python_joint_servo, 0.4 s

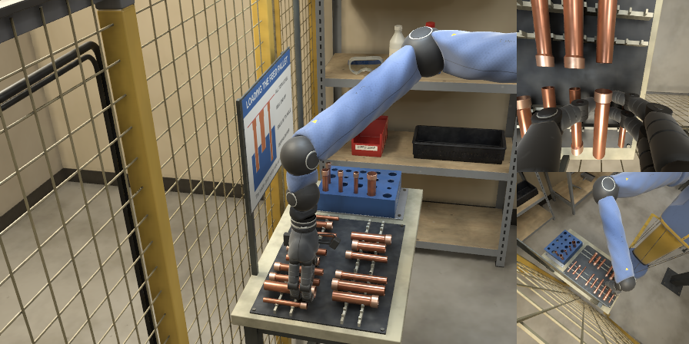R joints 86 18 -109 91 -68 -3 57, 754 9 34, -1 4 -100, -27 96 4, 19, tips 0 -22 176, 15 22 178, -15 19 178. Torso joints 834. Base. Camera 140 1022 976, 52 -72 -46, -83 -55 -7
arm.servo_j([1.500, 0.318, -1.900, 1.590, -1.189, -0.061, 0.992])
arm.gripper.move(0.019)
arm.move_thumb(0.000, -0.022, 0.176)
arm.move_index(0.015, 0.022, 0.178)
arm.move_middle(-0.015, 0.019, 0.178)
torso.move(0.834)
base.move(0.000, 0.000, 0.000)

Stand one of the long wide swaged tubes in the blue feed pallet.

arm.servo_j([1.540, 0.330, -1.889, 1.624, -1.211, -0.035, 1.018])
arm.gripper.move(0.005)
arm.move_thumb(0.000, 0.000, 0.167)
arm.move_index(0.015, 0.005, 0.171)
arm.move_middle(-0.015, 0.000, 0.171)
